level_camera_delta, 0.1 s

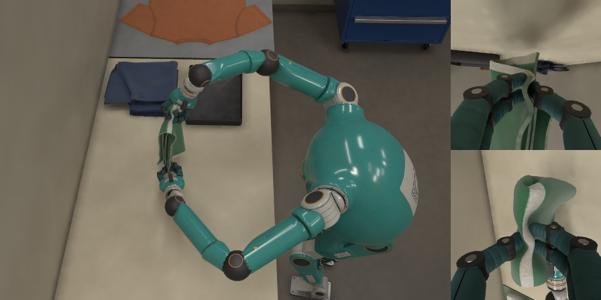R -190 1350 1110, -47 88 1, 88 47 0, 4, tips 0 -8 144, 12 12 146, -12 13 146. L -211 1565 1039, -18 37 91, -98 1 -20, 0, tips 0 8 147, 12 -6 147, -12 -6 148. Base. Camera 1651, 0 81 58, 100 0 0

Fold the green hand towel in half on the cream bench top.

R501502500500500500496t500514493i500488495m500489496 L500497497501499497500t500483493i500512495m500514494 B500500500
